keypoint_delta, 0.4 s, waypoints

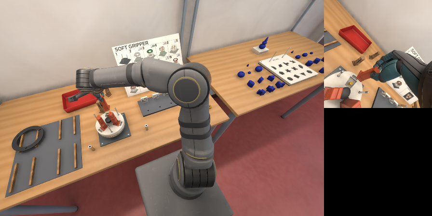R -282 471 408, 0 100 0, -39 -1 92, 14, tips 13 26 105, 18 53 105, 3 52 106. Base. Camera 663, 0 80 59, 100 0 0

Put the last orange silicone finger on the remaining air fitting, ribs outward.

R502502473494499510505500485t501513496i500493498m501495498 B500500500
